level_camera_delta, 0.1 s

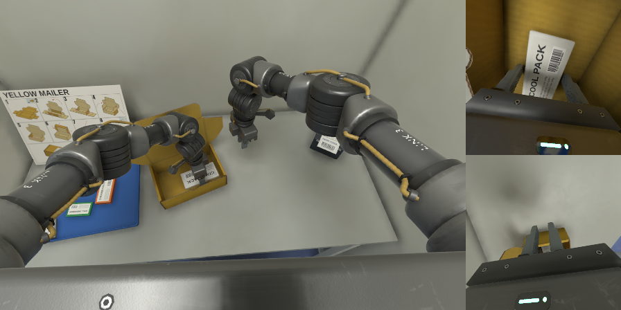R 35 672 467, 0 100 0, 40 0 -91, 20. L -134 808 407, 0 100 -1, -41 0 91, 79. Base. Camera 827, 0 85 52, 100 0 0

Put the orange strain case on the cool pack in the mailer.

R500500500 L500481500 B500500500
